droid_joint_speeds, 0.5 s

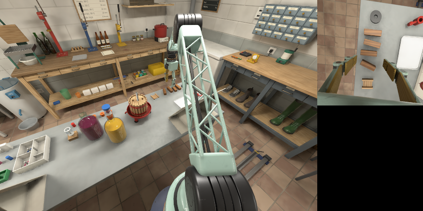R joints 28 61 63 0 57 63, 911 -467 895, -2 1 -100, -100 2 2, 108. Torso joints 155. Camera 51 168 1588, 62 -36 -70, -50 -86 0

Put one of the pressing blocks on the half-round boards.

[0.02, 0.10, -0.09, 0.00, -0.01, -0.04, 0.39, 0.000]
